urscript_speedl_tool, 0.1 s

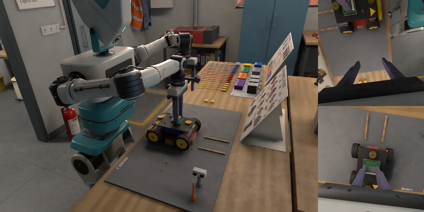R 61 531 908, -1 100 1, -44 0 -90, 35. L 114 482 1147, 0 100 0, -90 0 44, 84. Base. Camera 658, -2 46 89, 100 5 0

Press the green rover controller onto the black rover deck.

speedl(in_tool([0.000, -0.003, 0.019, 0.00, 0.00, 0.00]), a=5) # right
rq_move(254) # right
speedl(in_tool([0.000, 0.000, 0.000, 0.00, 0.00, 0.00]), a=5) # left
rq_move(87) # left
set_base([0.000, 0.000, 0.00])
